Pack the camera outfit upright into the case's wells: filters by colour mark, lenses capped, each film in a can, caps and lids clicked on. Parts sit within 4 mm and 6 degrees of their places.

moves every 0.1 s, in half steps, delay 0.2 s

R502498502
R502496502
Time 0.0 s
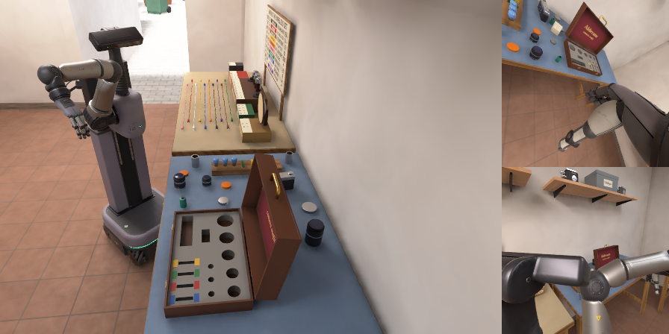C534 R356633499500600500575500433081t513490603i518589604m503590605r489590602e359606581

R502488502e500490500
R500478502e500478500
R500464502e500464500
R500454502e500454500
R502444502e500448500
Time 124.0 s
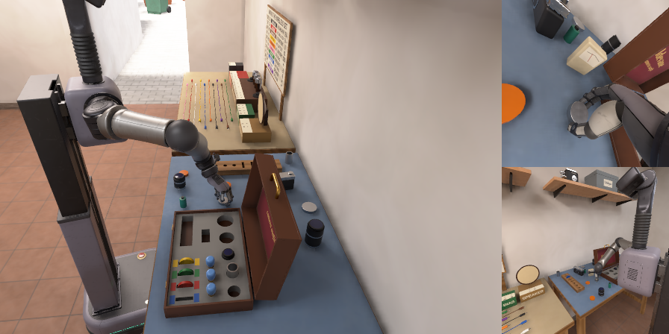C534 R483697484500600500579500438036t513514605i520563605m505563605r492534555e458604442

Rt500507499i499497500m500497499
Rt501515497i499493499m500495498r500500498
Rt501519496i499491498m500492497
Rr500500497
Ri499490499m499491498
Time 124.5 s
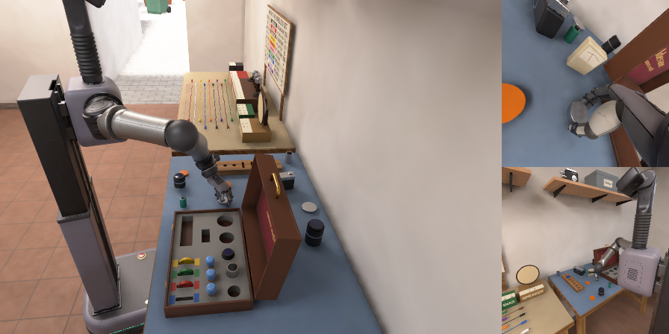C534 R483697484500600500579500438034t513516604i520563605m505561605r492534554e458604442

Ri499491498r500500498
Rm500492498r500500498
hold
Rr500500498
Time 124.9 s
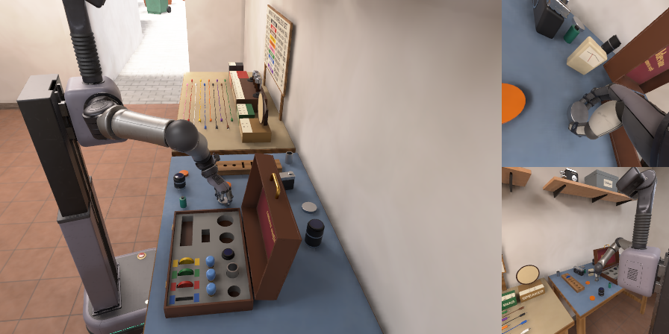C534 R483697484500600500579500438033t512516604i520562605m505561605r492534551e458604442

hold
R500498502r500500498
R500492502
R500482502
R498472502r500501499
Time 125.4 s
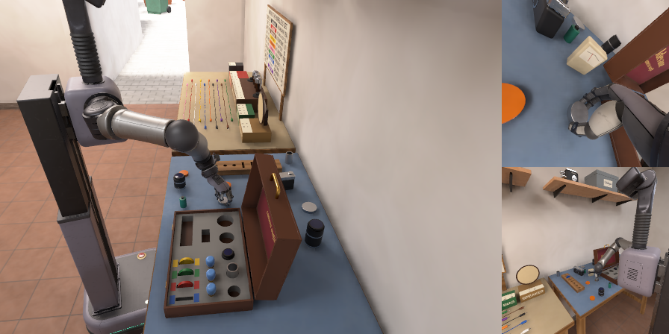C534 R483697484500600500579500438033t512515604i520562605m505561605r492534549e458604442

R498462498
R499444474
R499428443
R501418413502500498500r499501499
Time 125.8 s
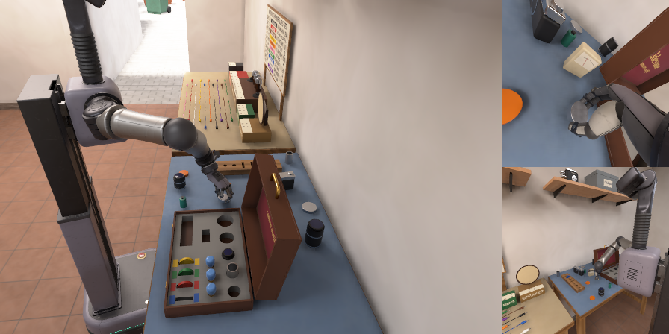C534 R483692484500600500579500438033t512515604i520562605m505561605r492535548e458602440

R506420396503500496500e392508369
R509436386501502490500e374546370
R510458378498502486500
R511488374494504481500
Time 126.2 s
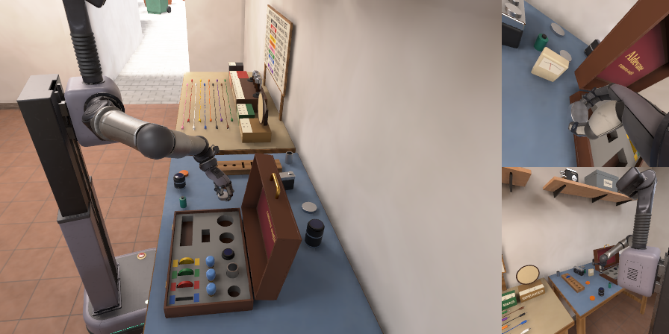C534 R484678469501600501579500438033t512515604i520562605m505561605r491536547e445598423

R511512372490506481500
R513522371488506484500
R516520367487504488500
R516508365487500494500
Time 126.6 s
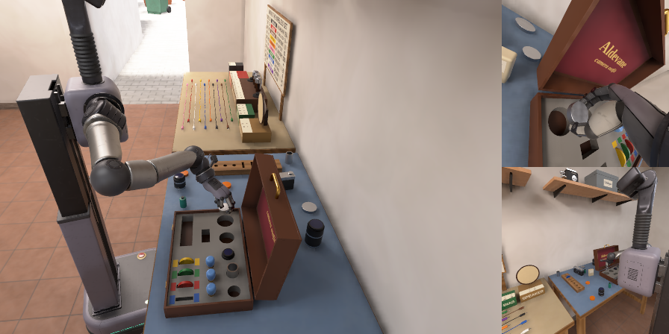C534 R487676447512599499577490437033t512515604i520562605m505561605r491536547e421615405

R516500367488498498500
R512490381490496503500
R509488402
R506488440496498501500
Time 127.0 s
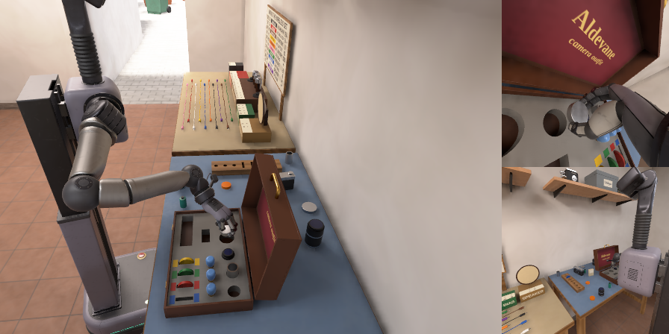C534 R490678423515599492577484438033t512515604i520562605m505561605r491536547e403625402

R504494472
hold
hold
hold
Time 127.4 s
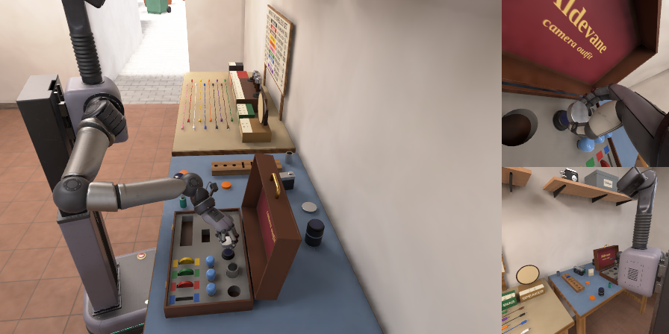C534 R491677413514599490578483439033t512515604i520562605m505561605r491536547e397626402

hold
hold
hold
R501498504
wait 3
R499524504498500500500
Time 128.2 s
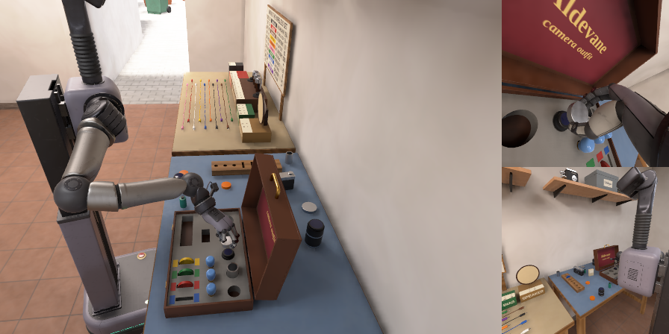C534 R491677413514599490577483439033t512515604i520562605m505561605r491536547e398626402

R499546504496500499500
R499550504
R500534502
R502514498
R504506497502500500500
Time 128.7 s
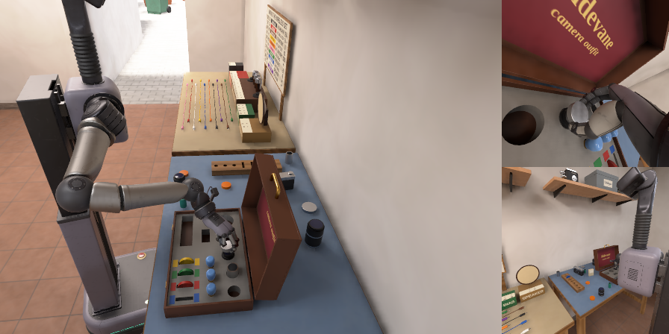C534 R491682413514598488577482439033t512515604i520562605m505561605r491536547e400625402

R506504497509500509500
R506506497516500518500
R506506499517500522500
R504506501514500520500
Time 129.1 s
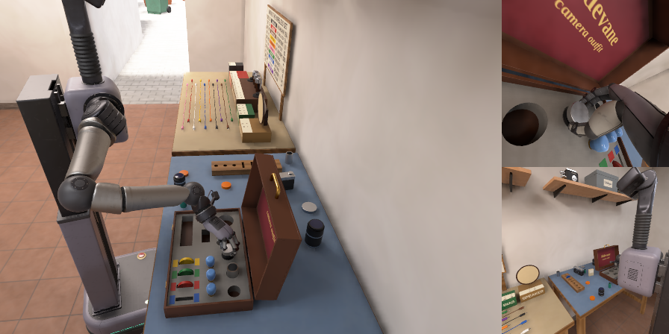C534 R492685412513599490578484439033t512515604i520562605m505561605r491536547e401625402

R502504500509500511500
R500502502
Rt503518496
hold
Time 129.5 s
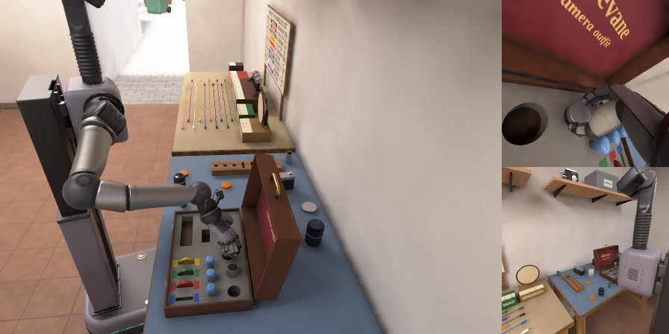C534 R492686412501600498579498438033t512515604i520562605m505560605r491536547e404623402

hold
R494500497
R491500493
hold
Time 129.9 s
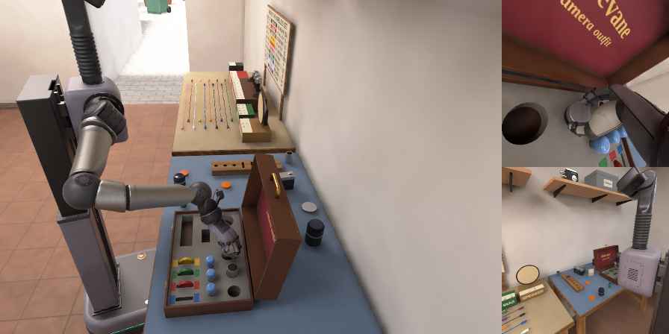C534 R492686412501600499579499438033t513515604i520562605m505560605r491536547e404623402

hold
Rt500517497
R501500504
R503500506
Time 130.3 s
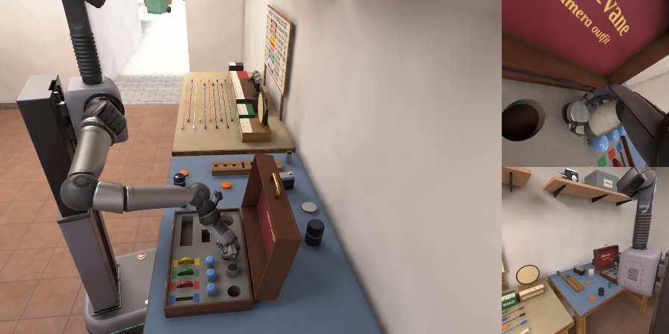C534 R491686411501600499579499438033t514516604i520562605m505561605r491536547e403624401

R505500507
hold
R501498504
hold
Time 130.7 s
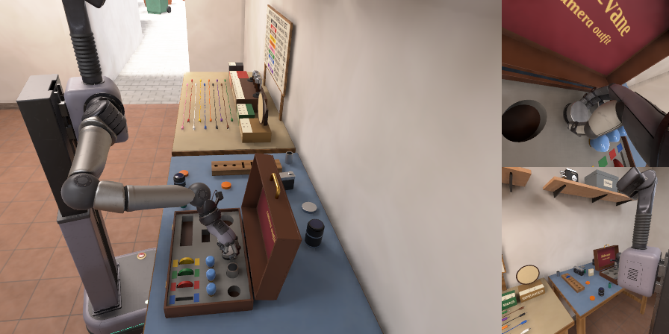C534 R492686412501600499579499438033t513516605i520562605m505561605r491536547e403623402

hold
Rt500509498i500496499m500496499
Rt501500500i500499500m500499500
Rt500498500i500501500m500501500
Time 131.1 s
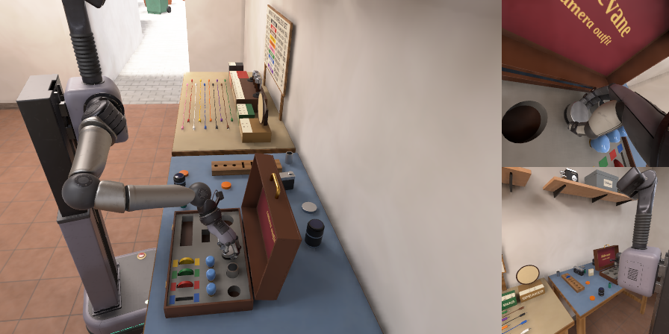C534 R492686412501600499579499438033t513516605i520562605m505561605r491536547e404623402

Rt500498500i500503500m500503500
Rt500497500i500504500m500504500
hold
Ri500501500m500503500r500499502
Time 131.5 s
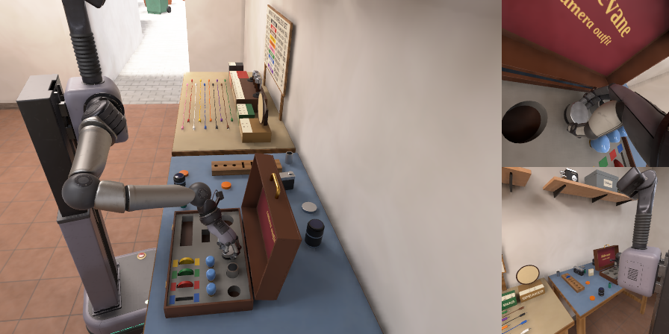C534 R492686412501600499579499438038t513513605i520564605m505562605r491536547e404623402

Ri500501500r500498505
R500492502t500501500r501498505
R501480504t500501500r501499505e498506502
R501474504t500509500i500492500m500491500r500500505
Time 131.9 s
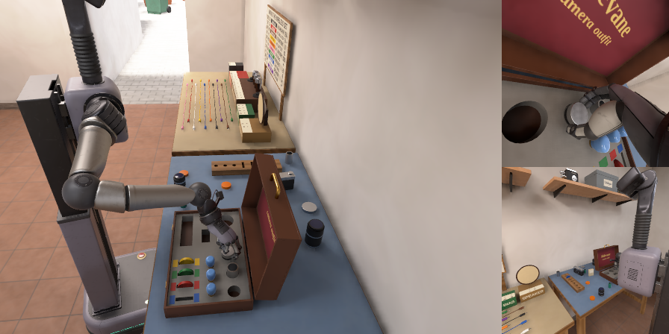C534 R492686412501600499579499438043t513511605i520566605m505566605r491535549e404623402

R501478504t500512500i500488500m500488500
Rt500512500i500489500m500488500r500500502
Rt500507500i500496500m500494500
Rt500504500i500496500m500496500
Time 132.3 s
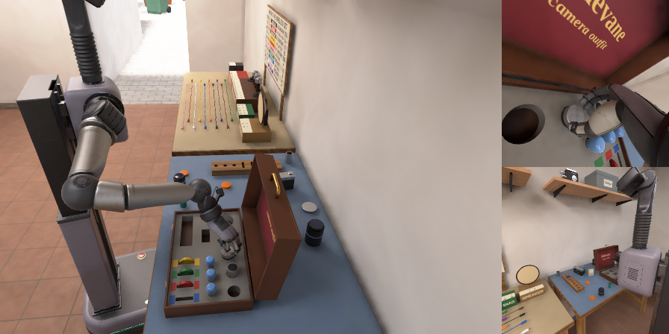C534 R492683412501600499579499438030t513518605i520560605m505559605r491534555e403624402

Rt500499499i499500500m500499499
Rt500505499i499497500m500496499r500500499
Rt500502500i500498500m500499500r500500499
R500500502t500505499m500498500
R500502502t501511496i500494498m499495498r500500498
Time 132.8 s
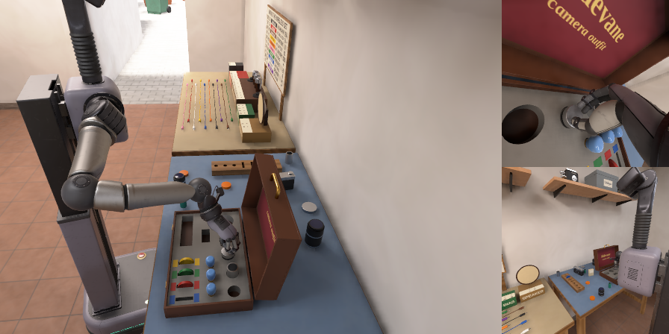C534 R492682412501600499579499438016t513525604i519554605m505552605r492534555e403624402

R500506502t499500500i500499500m500501500r500500501
R500516502i500501501
R500520502t499494502
R500520502
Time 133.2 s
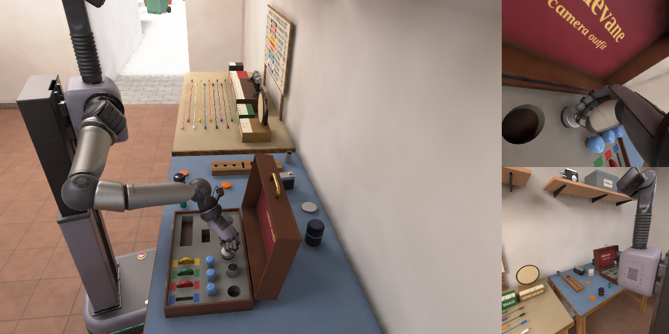C534 R492683412501600499579499438004t513533602i520549604m505548604r492534554e403624402

R498520502t500497501m500501501
R498520500t500496501i501502500
R498512500t500489501i501508500m500506500
R498498500t501488501i501509500m500508500
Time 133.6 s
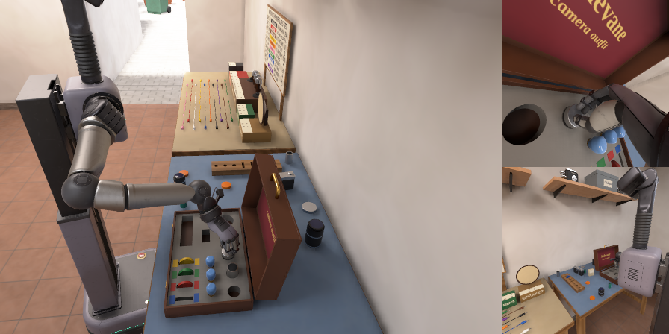C534 R492684412502600499579498438009t512530603i519551605m505552605r492534556e404624402

R500490500t501482502i500514501m500512501
Rt501473501i500522500m500519500
Rt500478500i500514500m500513500
Rt499493500i500505500m500506500
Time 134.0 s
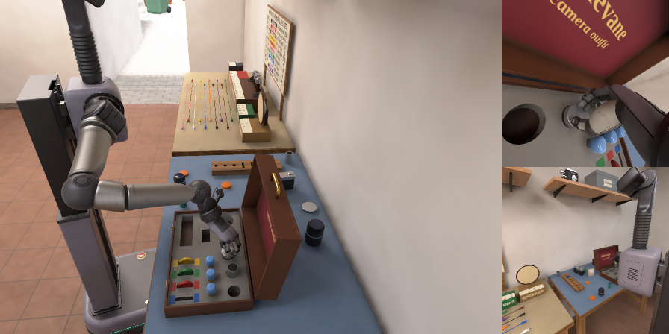C534 R492684412501600499579499438025t513521604i520559605m505559605r492534556e403624402

Rt499503500i500498500m500499500
Rt500506500
hold
Rt500502500
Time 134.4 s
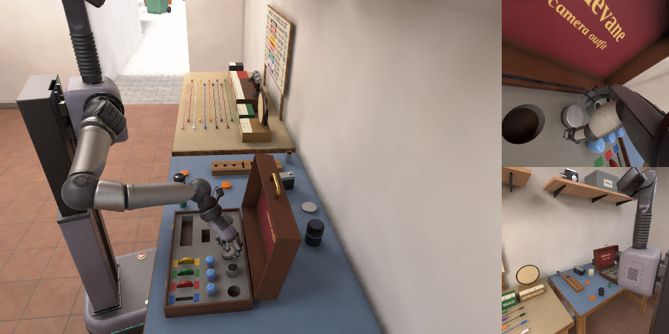C534 R492683412501600499579499438054t513505605i520571605m505571605r492534556e403624402

R500506502
R500520502
R500526502t500505500i500494500m500495500
R500520502
Rt500505500i500495500m500495500
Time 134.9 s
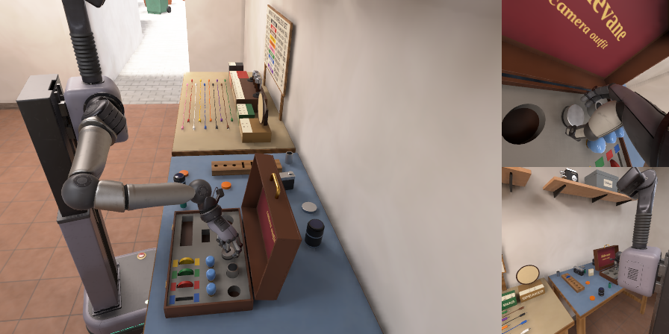C534 R492684412501600499579499438049t513508605i520570605m505570605r492534556e403624402

Rt500504500i500495500m500495500
Rt500504500i500495500m500495500
Rt500499500i500495500m500495500
Rt500503500i500499500m500499500
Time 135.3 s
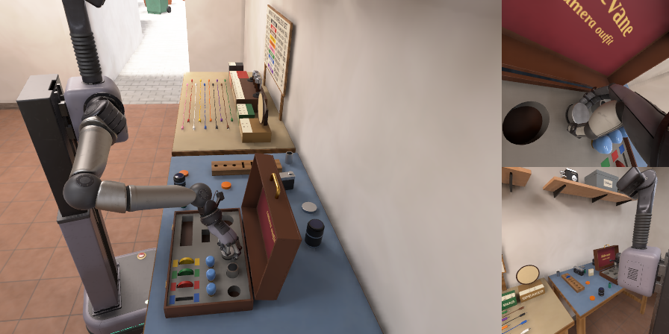C534 R492687412501600499579499438037t513513605i520563605m505564605r492534556e404623402

Rt500511498i499497499m500497498r500500498
Rt501519496i499494499m500494498
Rt501520496i499492499m500492498r500500497
R500494502i499490498m500490497
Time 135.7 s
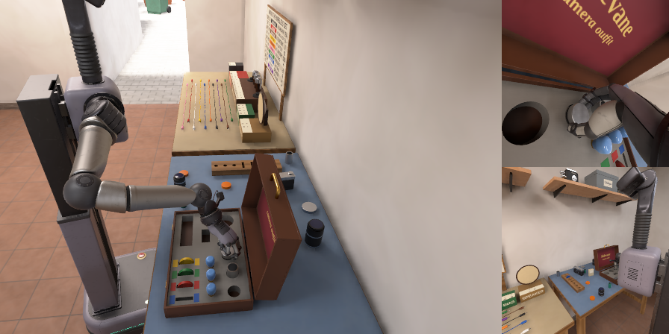C534 R492687412501600499579499438035t513514605i520561605m505562605r492534555e404623402

R500486502r500500498
R500476502r500500498
R500468502t502519496r500500498
R498472502
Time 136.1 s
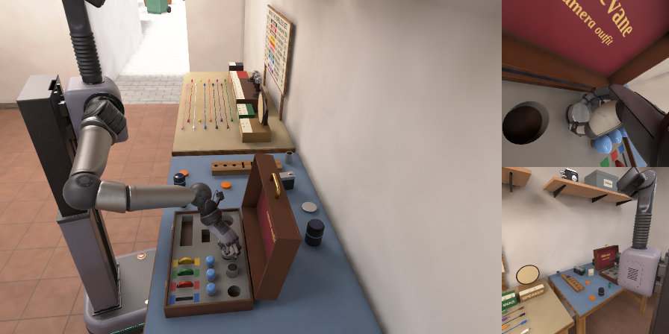C534 R492686412501600499579499438033t513516604i520561605m505562605r492534552e404623402

R498480502r500500498
hold
R500496502
Rr500501498
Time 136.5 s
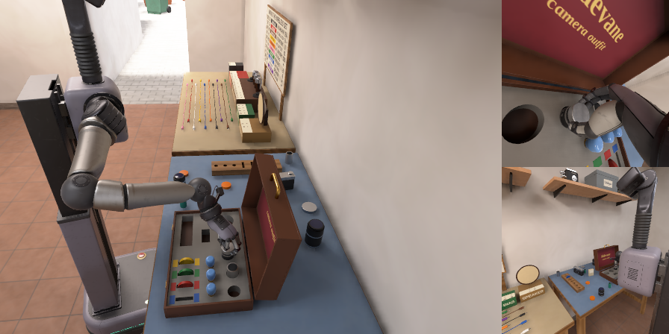C534 R492682412501600499579499438033t513516604i520561605m506562605r492534550e403623402

hold
R500506502
R500520502
R500528502r500501499
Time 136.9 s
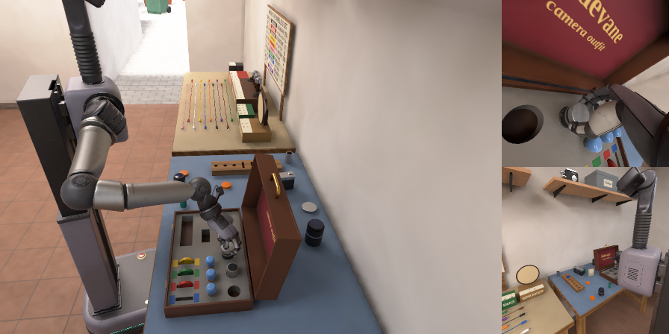C534 R492682412501600499579499438033t513516605i520561605m506562605r492535548e403623402

R500526502
R500518502
hold
Rt501510498i499495499m500495499
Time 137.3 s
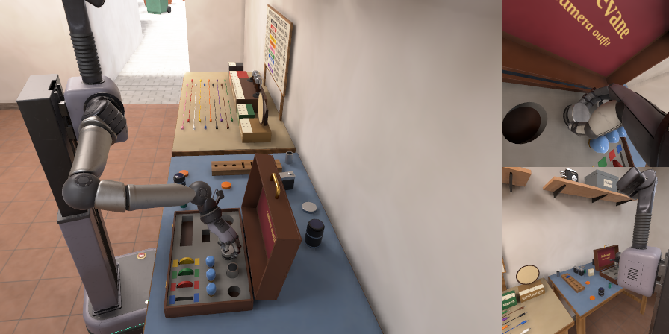C534 R492686412501600499579499438033t513516605i520561605m506562605r492536547e404623402

Rt501500500i500500501m500500501
Rt500499500i500502500m500501500
Rt500498500i500503500m500503500
Rt500497500i500504500m500504500
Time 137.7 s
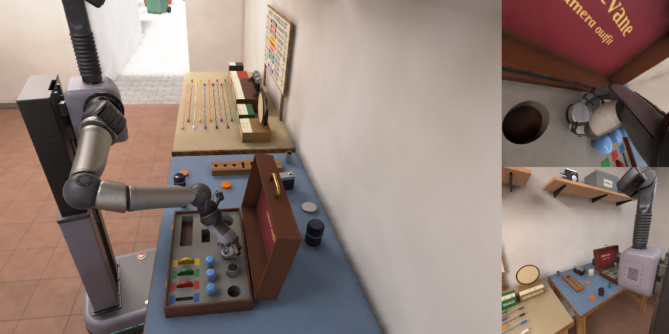C534 R492687412501600499579499438034t513515604i520562606m506562605r492536547e404623402

Rt500494500i500506500m500507500r500499502
Rt500495500i500505500m500505500r500499504
Rt500498500r500499504
Rr500499505
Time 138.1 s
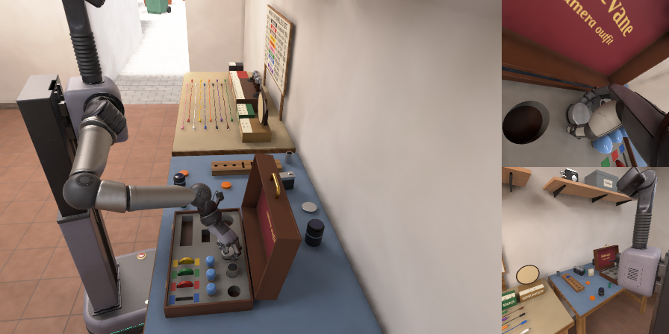C534 R492687412501600499579499438045t513510605i520567606m506568605r492535548e404623402

Rr500499505
hold
R500498502
hold
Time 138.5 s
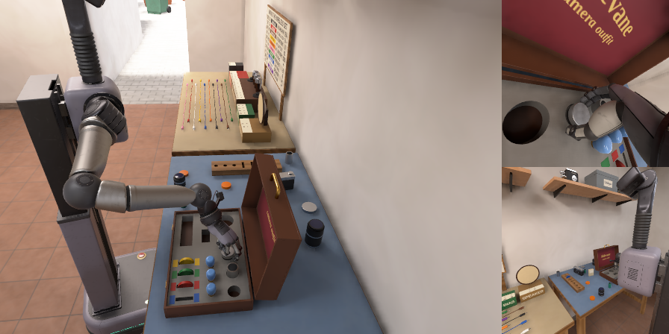C534 R492687412501600499579499438048t513509605i520569606m506570605r492534554e404623402

hold
R500490502
R500480502
R500470502
R499464508t500504500i500496500m500496500e492510501
R495458538498494502500i499498500m500498500
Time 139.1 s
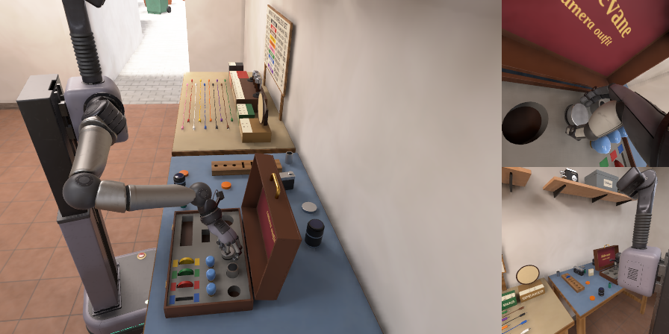C534 R492686412501600499579499438048t513509605i520569606m506570605r492534555e404623402

R491454571496488501500t500510499i499495499m500495499r500500499
R484460607494482501500t500501500i500498500m500499500r500500501
R479470626494480501500t500507499i500495499m500495499r500500499
R478480636494480501500t500498500i501500500m500499500r500500501
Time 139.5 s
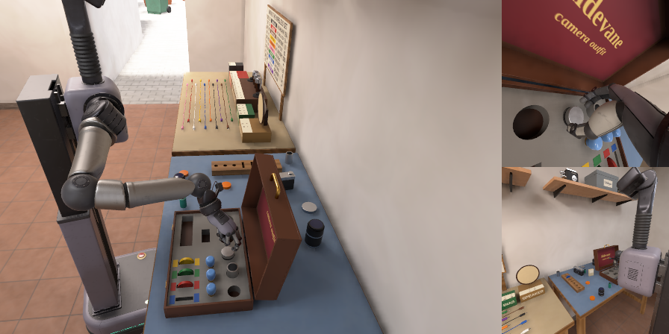C534 R491679417500600498580499441040t513514604i520566605m506567605r492534555e403624402

R480486639496478503500i500501500
R484486639496478501500
R487488642496476501500
R496488641496476503500
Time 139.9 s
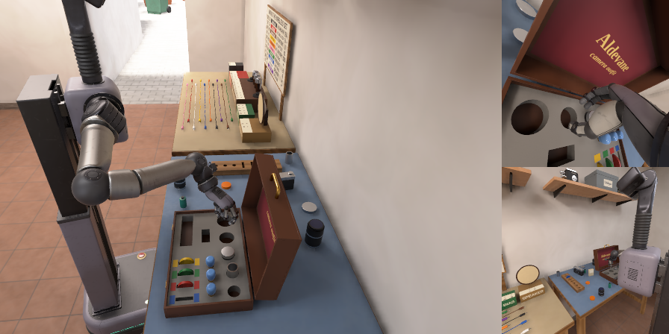C534 R488675439500600494587497451036t513516604i520564605m505564605r492534555e412619402

R508488638496474503500
R531488631495472505500
R557488620497470506500
R586488598497472508500
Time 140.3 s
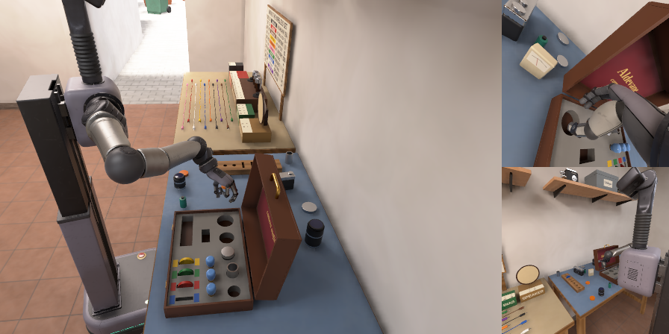C534 R487673463500600491593497464038t513514604i520565605m506565605r492534556e432606411

R605490574499474506500
R605496548499480504500
R589502530498484500500
R554504515498490498500e519506527
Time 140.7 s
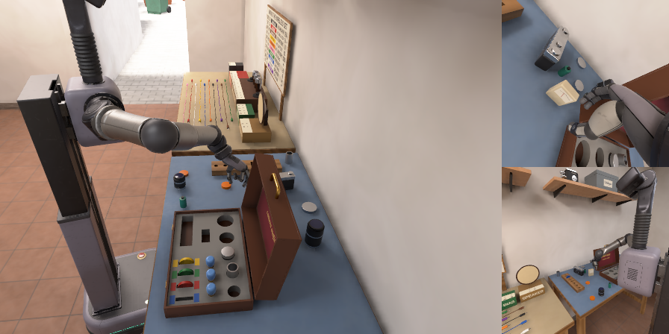C534 R499671481498599488598500480038t513514604i520565605m506565605r492534556e449595428

R525502507
hold
hold
hold
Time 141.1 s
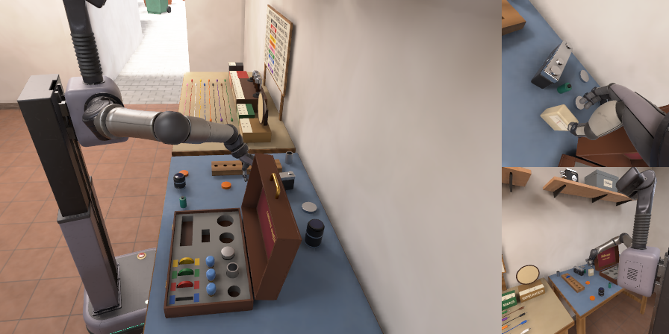C534 R511672485498599487599500487038t513514604i520565605m506565605r492534556e453595435

hold
hold
R498498500
R496498497
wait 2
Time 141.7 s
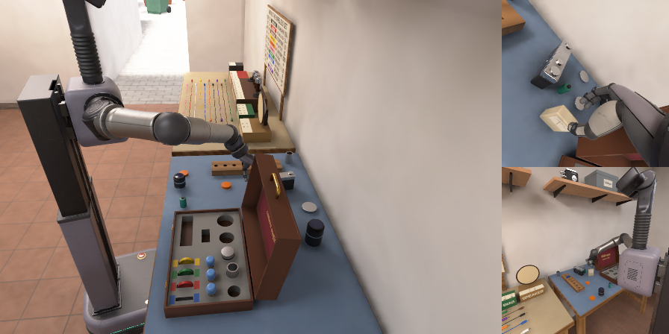C534 R511672485499599488599500487038t513514604i520565605m506565605r492534556e453595434

R498498502
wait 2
R498518500500498502500t500503500i500499500m500499500
R496538497t500509499i500496500m500496500r500500498
R497556494t500504500i500498500m500499500r500500499
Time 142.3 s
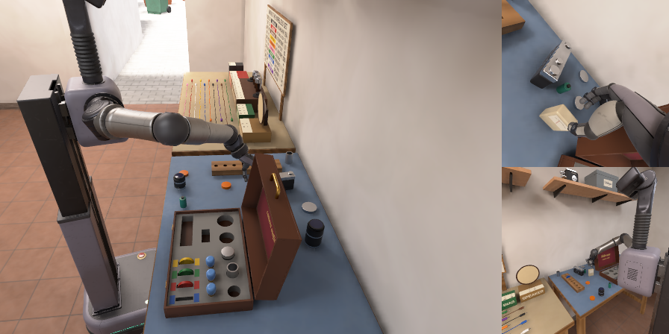C534 R511672485499599488599500487038t513514604i520565605m506565605r492534556e453595434

R497556494t500509498i500495499m500495499r500501498
R497546496t500502500i500496500m500496500r500500501
R496530497t500501501
R498514500502500498500t500500502i500497501m500497501
